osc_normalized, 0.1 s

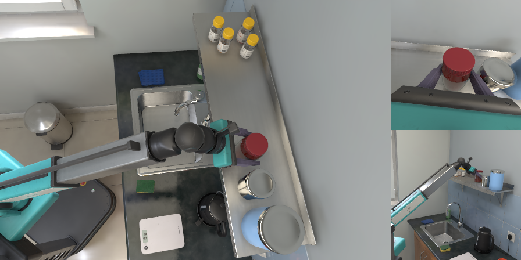R 675 -660 1574, 53 -63 -57, -76 -65 0, 79. Camera 337 -548 2359, 33 8 -94, 59 -80 13

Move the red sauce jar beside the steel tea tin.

[-0.006, -0.006, -0.032, 0.000, 0.000, 0.000, -0.09]
